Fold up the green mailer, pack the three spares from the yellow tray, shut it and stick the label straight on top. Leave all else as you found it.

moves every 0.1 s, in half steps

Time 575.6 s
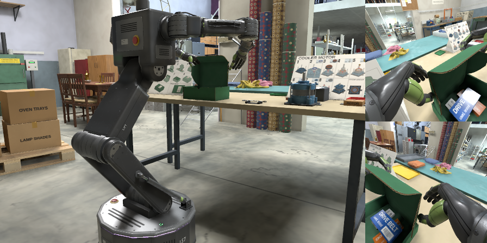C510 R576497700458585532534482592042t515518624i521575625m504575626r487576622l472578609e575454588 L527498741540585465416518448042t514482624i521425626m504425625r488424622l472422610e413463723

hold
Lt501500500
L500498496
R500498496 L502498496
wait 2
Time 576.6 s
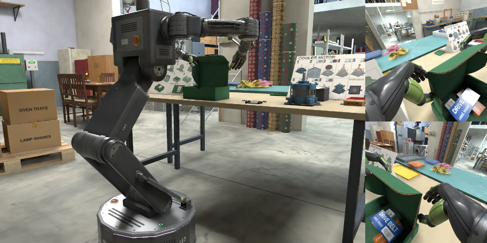C510 R575498700458585533534481592042t515518624i521575625m504575626r487576622l472578609e575454587 L527498740540584465416519449042t515482624i521425626m504425625r488424622l472422610e414463723

R473498494504498500500 L498498480502506496500
R473498494 L498498478t501500501
R475498494502498500500 L498498476500502498500
R477500494504496500500 L498500476500504496500
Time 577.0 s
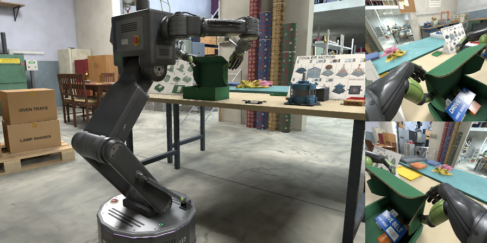C510 R570498699458584534533479592043t514518624i521575625m504575626r487576622l472578609e576454585 L527498735541584464415521451042t515482625i521425626m504425625r488424622l472422610e412464723

R477502490506494502500 L494504474502506494500
R477504486508494501500t502500500 L490506475501506492500
R477508482508492501500 L486506475501506492500
R478508480508492501500 L484510475499508492500t502500499
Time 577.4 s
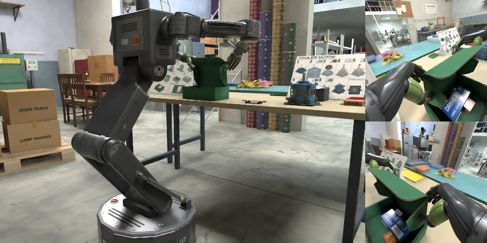C510 R566499696455582536528474593042t514518624i521575625m504575626r487576622l472578609e576457581 L525500730544582463414526456042t515482625i521425626m504425625r488424622l472422610e408466722

R480510479508494501500t503500500 L484510477499508492500e484512495
R483510481508494501500 L484512479499506492500
R487508485506494500500 L489508485502504494500
R493506492 L493504490i500500499
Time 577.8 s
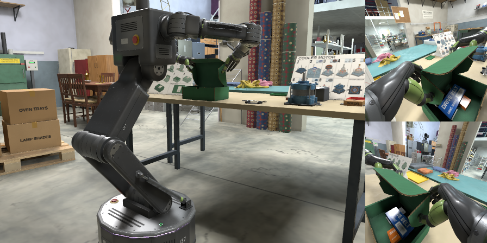C510 R563501693453580538524470592042t516519624i521575625m504575626r487576622l472578609e576462577 L522502727546580461414531460042t516482624i521424626m504425625r488424622l472422610e404469721

Li500501499
hold
Rt500499501 Lt500500501
R496500496502500500500 L498500496500502498500
R491504491504498500500 L493506490500504496500
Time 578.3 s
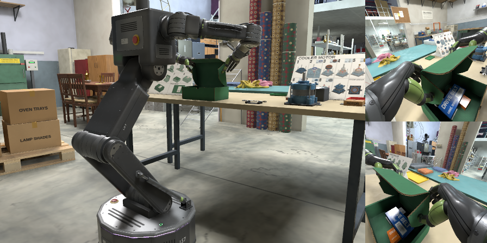C510 R563501693453580538524470592043t516518625i521575625m504575626r487576622l472578609e576462577 L522502727546579461414531460042t516482624i521424625m504425625r488424622l472422610e404470721

R489510489504496500500 L491510487502504496500
R489512489504496500500t500501500 L491510487502502496500i500502500
R491512489504496500500 L491510487502502496500
R491512489504496500500t500501499 L491514489502504496500t500499499
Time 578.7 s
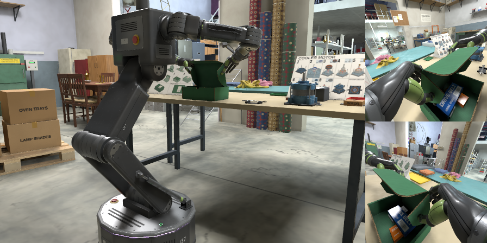C510 R561504691452578540521466592043t516518625i521576625m504575626r487576622l472578609e575466575 L520504724548578461414534462043t515482625i521424625m504425625r488424622l472422610e401472720

R491512491506496500500 L493514488502504496500
R491514491506496498500t499501499 L493514488502504496500
R491510493 L493512490t499500500i500503501
R496504496502498500500
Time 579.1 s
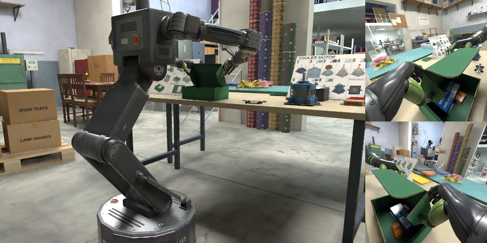C510 R559507689452578541518463591043t515518624i521576625m504575626r487576622l472578609e575470573 L519507723549577460414537465043t515482624i521423625m504425625r488424622l472422610e400475719

R498500498i500498500 Li500504500
Lt500499500
hold
R496502496 L498504494502502500500
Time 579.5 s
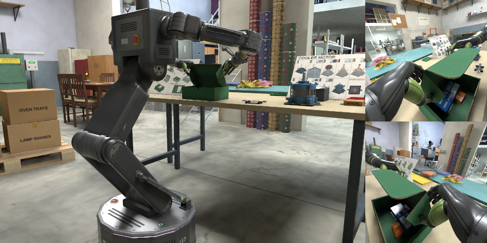C510 R559507689451577541518463591043t514518624i521576625m504575626r487576622l472578609e575470573 L519507723549577460414537465043t514483624i521424626m504425625r488424622l472422610e400475719

R493508492504496500500t501501501 L495508490502504496500i500504499
R491512491506494498500 L493512488502506494500t501498500
R491514491506494498500 L493516490504506494500
R491514491506494500500t501502500e494522494 L493516490504506496500t501497500
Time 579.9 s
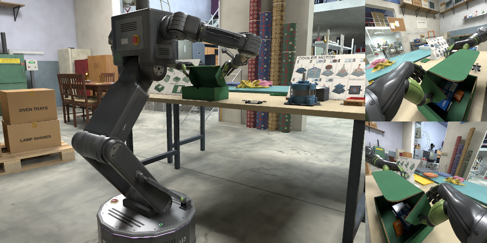C510 R558509688451577542515460590043t515518625i521575625m504575626r487576622l472578609e574474571 L518509721551576460414540468043t514483624i521425625m504425625r488424622l472422610e399479717

R491514493508494499500e494522496 L493516490502506496500
R491514493508494499500 L493516490502506494500
R493516492506494500500 L493518490504506494500t501497500i500502500
R494512494504496500500 L495514492
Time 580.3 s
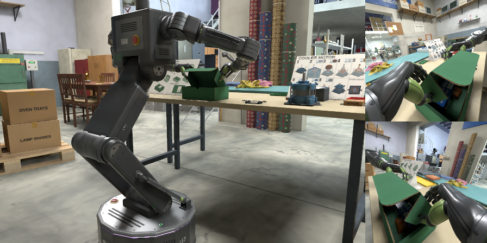C510 R556513686449574544510455589043t515518625i521575625m504575626r487576622l472578609e572479570 L516513719553574459415546473042t515482624i521425625m504425625r488424622l472422610e398484715

Rt501502499 L498506494500502498500t501497500
Li499502500
Lt501497500
hold
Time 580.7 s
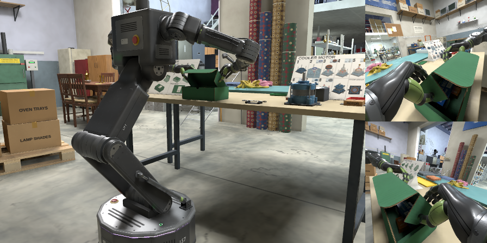C510 R556513686449574544509454588043t515518624i521575625m504575626r487576622l472578609e572480570 L516513719553574458415546474042t515482625i521425625m504425625r488424622l472422610e397485715

hold
R500504496502498500500 L500506498502502498500
R500510494506496500500t501503500i500498500 L498510496502504496500
R498514494506496500500 L496514496502506496500
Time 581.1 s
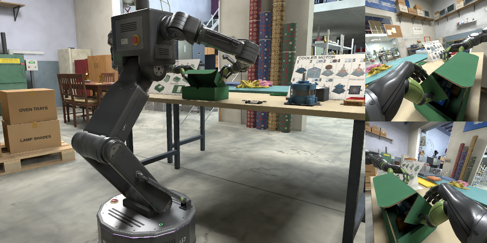C510 R556514685448573545508452587043t515518624i521576625m504575626r487576622l472578609e571482569 L516514719554573458416548476042t515482625i521425625m504425625r488424622l472422610e397487714

R500512494506496498500 L496512498502506496500t501497499
R500512494506494498500 L496512498502506494500
R500512496506494500500t500501500 L496512498502506494500
L496508500t501499500
